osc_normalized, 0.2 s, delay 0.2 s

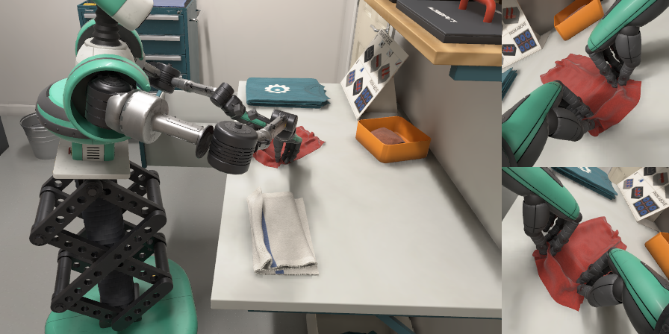R 535 -13 817, -11 11 -99, 63 78 2, 0, tips 16 42 124, 22 54 127, 3 52 124, -13 48 122, -27 49 110. L 488 70 817, 4 -14 -99, -100 -8 -3, 0, tips 16 -38 125, 21 -53 126, 2 -52 125, -12 -48 122, -28 -49 109. Base. Camera 106 -1181 1520, 24 83 -51, 96 -26 2

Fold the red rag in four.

[0.020, 0.009, 0.126, 0.000, 0.000, 0.000, 1.00, 0.000, 0.000, 0.000, -0.005, -0.007, -0.005, 0.000, -0.006, -0.002, 0.000, 0.000, 0.000, 0.000, 0.000, 0.000, 0.018, 0.010, 0.132, 0.000, 0.000, 0.000, 1.00, 0.000, 0.000, 0.000, 0.000, 0.000, 0.000, 0.002, 0.008, -0.001, 0.000, 0.000, 0.000, 0.000, 0.000, 0.000, 0.000, 0.000, 0.000]
